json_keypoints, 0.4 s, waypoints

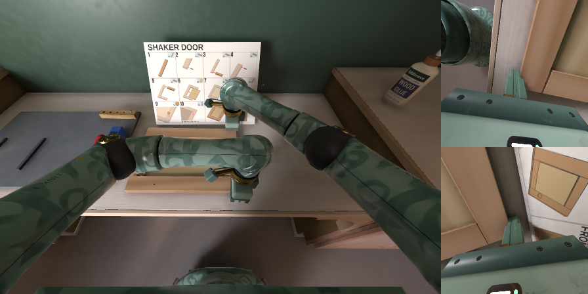R 654 -41 776, 24 0 -97, 97 -3 24, 0. L 372 -38 776, -6 14 -99, 100 -3 -6, 0. Base. Head 0 53. Camera 180 0 1271, 60 0 -80, 0 -100 0
{"right": {"points": [626.0, -41.1, 892.7, 644.6, -41.0, 773.8, 664.1, -41.5, 778.5]}, "left": {"points": [378.5, -55.5, 894.3, 381.6, -38.6, 775.1, 361.6, -38.0, 776.3]}, "base": [0.0, 0.0, 0.000], "head": [0.000, 0.922]}

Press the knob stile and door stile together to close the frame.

{"right": {"points": [619.1, -41.1, 892.1, 637.1, -40.8, 773.1, 656.5, -41.3, 777.7]}, "left": {"points": [390.8, -56.1, 893.9, 397.6, -39.4, 774.7, 372.7, -38.7, 775.9]}, "base": [-0.1, 0.0, 0.000], "head": [-0.001, 0.922]}
